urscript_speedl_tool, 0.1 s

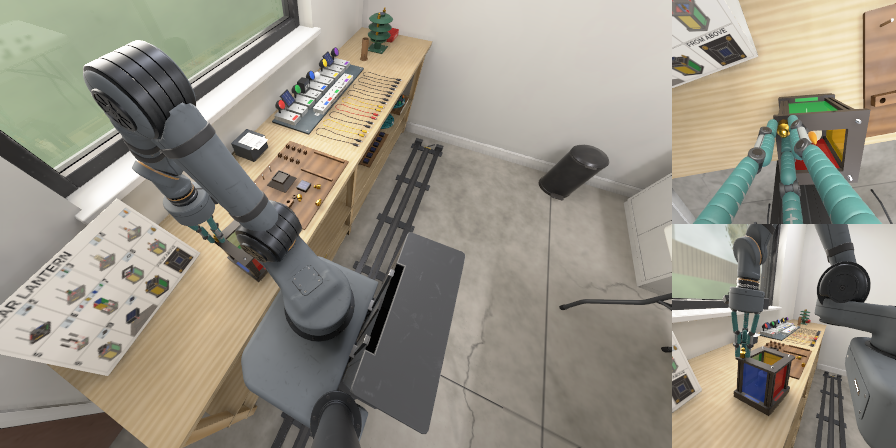R -370 665 366, -1 100 -1, -6 1 100, 20. Base. Camera 838, 0 85 53, 100 0 0

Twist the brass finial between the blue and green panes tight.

speedl(in_tool([-0.001, 0.001, -0.004, 0.00, 0.00, 0.21]), a=5)
rq_move(194)
set_base([0.000, 0.000, 0.00])
